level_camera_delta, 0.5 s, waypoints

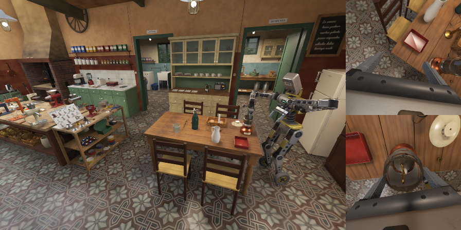R 971 830 1711, 0 100 0, 25 0 97, 99. L 1024 686 1344, -53 85 -2, -3 0 100, 110. Base. Camera 1084, -1 41 91, 100 3 0

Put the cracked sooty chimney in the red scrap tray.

R500359513500501500492 L501500500 B500500500
